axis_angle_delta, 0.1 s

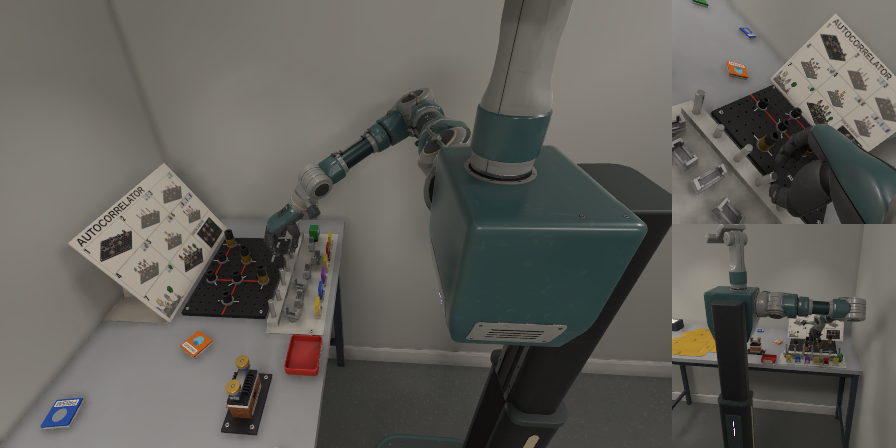R 446 -343 96, 0 0 -100, 97 26 0, 26, tips 15 26 124, 23 67 125, 6 67 125, -10 40 66, -22 39 60. Base. Camera 207 386 698, 10 -81 -57, -99 -9 -5

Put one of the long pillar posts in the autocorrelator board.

position: 0.0 0.0 -0.1; gripper: 2.6; thumb: 0.0 0.0 0.0; index: 0.0 0.0 0.0; middle: 0.0 0.0 0.0; little: 0.0 0.0 0.0
base: 0.0 0.0 0.0
